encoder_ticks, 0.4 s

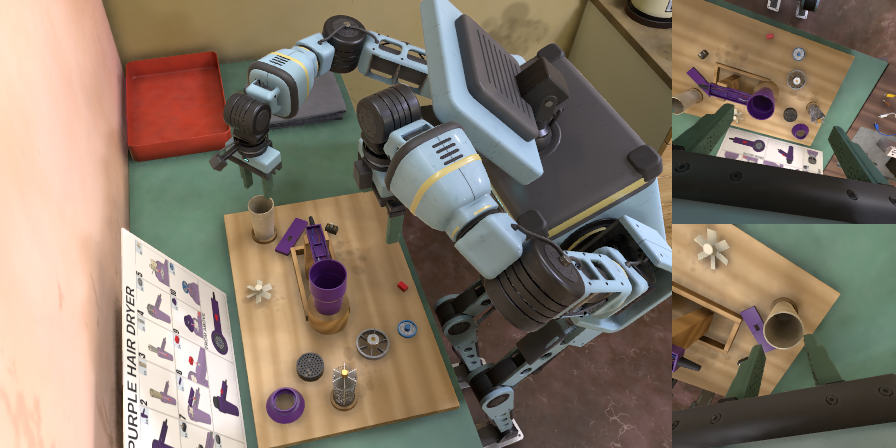R joints 135 38 -102 81 103 -92 4, 586 -255 181, -1 -1 -100, 61 -79 0, 46. L joints 158 19 -89 88 -54 104 -106, 429 55 390, 0 0 -100, 0 100 0, 110. Torso joints 376. Base. Camera 711 700 1183, -20 -61 -76, -95 30 0
3589,2483,893,2970,3217,1006,2094,46,3841,2264,1036,3050,1439,3226,842,110,376,0,0,2048

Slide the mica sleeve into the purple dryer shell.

3562,2489,892,2986,3197,1031,2074,12,3840,2264,1035,3050,1439,3226,842,110,376,0,0,2048
